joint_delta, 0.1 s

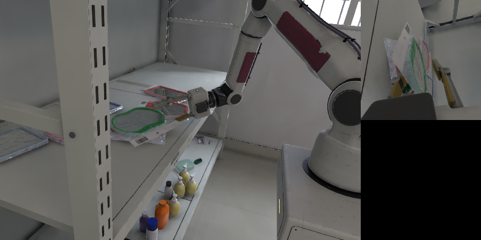R joints 47 55 111 -86 -73 -76, 555 -183 74, 78 56 -28, 22 16 96, 63. Camera 237 609 430, 27 -88 -40, -94 -32 9

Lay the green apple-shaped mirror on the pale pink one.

R480460510485580541499
